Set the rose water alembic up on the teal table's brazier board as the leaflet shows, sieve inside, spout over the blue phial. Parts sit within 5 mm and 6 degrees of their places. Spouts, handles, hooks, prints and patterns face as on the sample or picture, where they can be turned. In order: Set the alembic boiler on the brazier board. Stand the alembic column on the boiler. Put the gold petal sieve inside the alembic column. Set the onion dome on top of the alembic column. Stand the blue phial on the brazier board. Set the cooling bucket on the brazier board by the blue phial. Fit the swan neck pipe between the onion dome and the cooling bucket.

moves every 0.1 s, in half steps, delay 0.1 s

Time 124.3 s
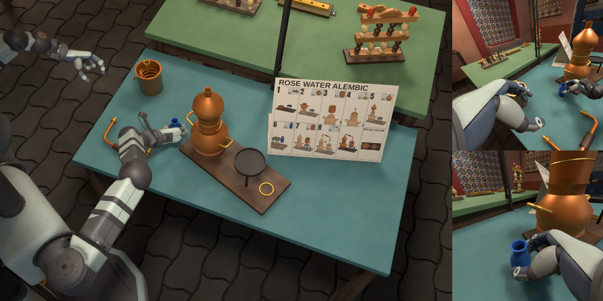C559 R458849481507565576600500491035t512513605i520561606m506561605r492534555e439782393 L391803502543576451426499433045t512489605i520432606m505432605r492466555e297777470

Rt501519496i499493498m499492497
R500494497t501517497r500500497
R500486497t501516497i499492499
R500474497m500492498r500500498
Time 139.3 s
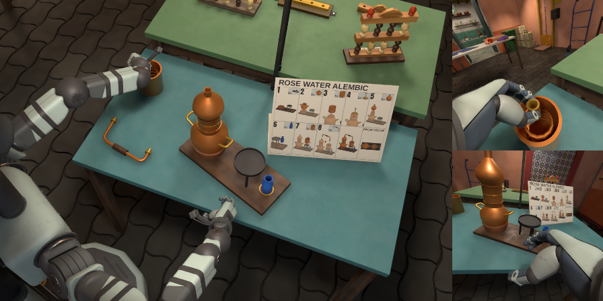C559 R492821388456576548574500568056t513505605i520573606m505574605r492534555e463757290 L429825537535582546580500440016t512476604i521447606m505447605r492466549e388767454

L496458499t504479493m500509496
L494458497
L494468497r500499499
L494482497
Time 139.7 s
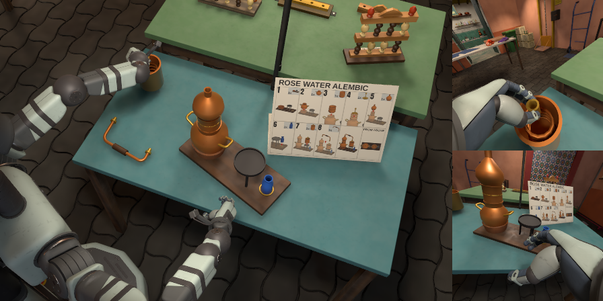C559 R492821388456576548574500568056t513505605i520573606m505574605r492534555e463757290 L428818538535582546580500440015t511475604i521448606m505447605r492465548e388763454

hold
hold
hold
L494488497500504500500
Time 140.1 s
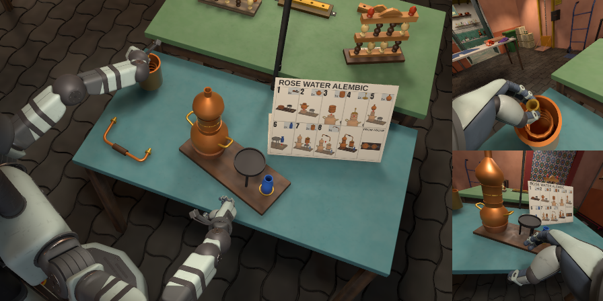C559 R492821388456576548574500568056t513505605i520573606m505574605r492534555e463757290 L428817538535582546580500440015t511475604i521448606m506447605r492465547e388762453

L493480496500508500500
L492472494501514499500t505479492r500499500
L489466494501518499500
L489460494500524500500
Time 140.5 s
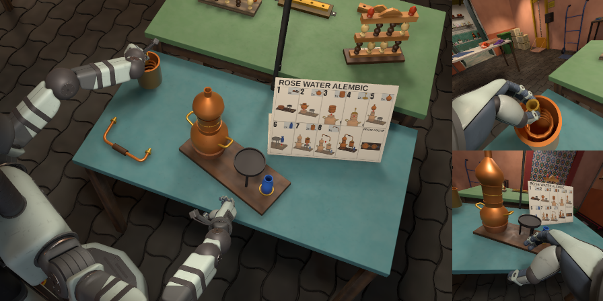C559 R492821388456576548574500568056t513505605i520573606m505574605r492534555e463757290 L428813537538582543575500434015t512475604i521448606m506447605r492464547e384757454

L487458493499528499500
L486458491499532499500
L486458491500532500500
L487458493500532500500
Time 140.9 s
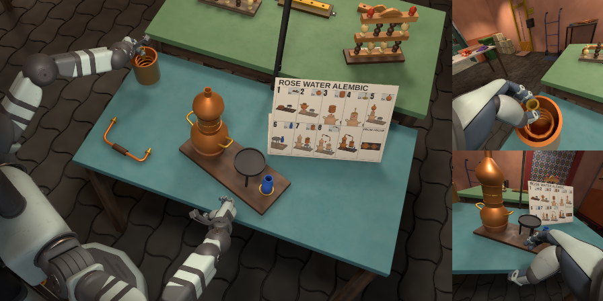C559 R492821388456576548574500568056t513505605i520573606m505574605r492534555e463757290 L426805535547582533558499419015t512475604i521447606m506447605r492464547e372744456

L489460491500534500500
L487462490500534500500
L486460491500532500500
L486460491500532500500
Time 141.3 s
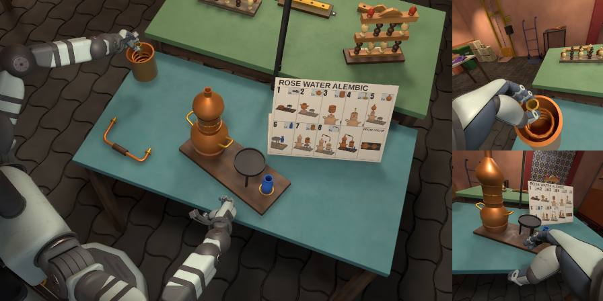C559 R492821388456576548574500568056t513505605i520573606m505574605r492534555e463757290 L424798533553582520536499407015t512475604i521447606m506447605r492464547e359737457

L487458490500534500500
L487458490499532499500
L487458490499530499500
L487462490500526500500
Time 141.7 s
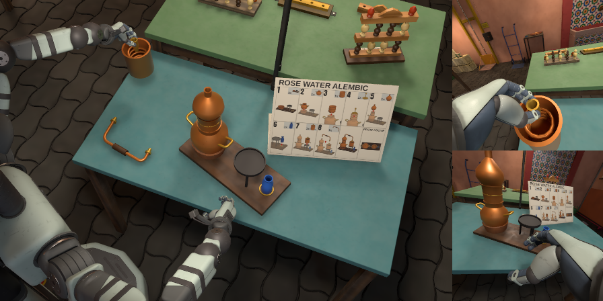C559 R492821388456576548574500568056t513505605i520573606m505574605r492534555e463757290 L422790531557582506512499401015t512475604i521447606m506447605r492464547e347733458

L489464491501520499500
L490470493501514499500
L493478496500510500500
L494486497
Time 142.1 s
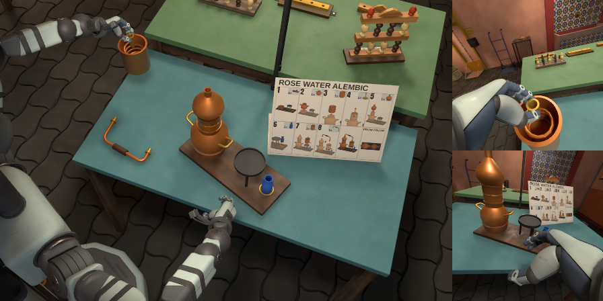C559 R492821388456576548574500568056t513505605i520573606m505574605r492534555e463757290 L420784530557582498498499400015t512475604i521447606m506447605r492464547e340732458

L497492497
hold
hold
hold
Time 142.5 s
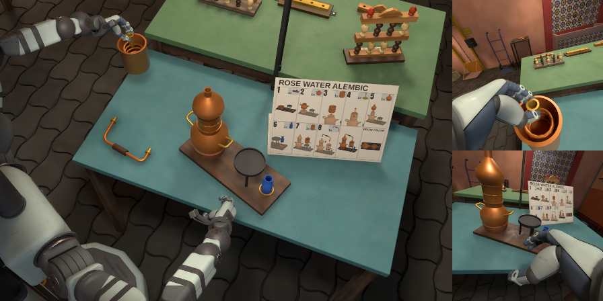C559 R492821388456576548574500568056t513505605i520573606m505574605r492534555e463757290 L420783530557582497497499400015t512475604i521447606m506447605r492464547e340731458

hold
L500494497t505479493i497512496
hold
hold
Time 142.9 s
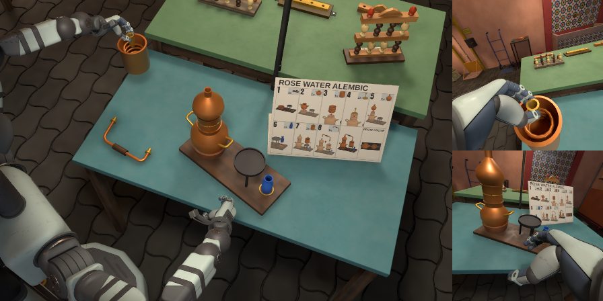C559 R492821388456576548574500568056t513505605i520573606m505574605r492534555e463757290 L421783530557582497497499400016t513475604i520447606m506447605r492464547e340731458

L497494497
hold
hold
B505497497
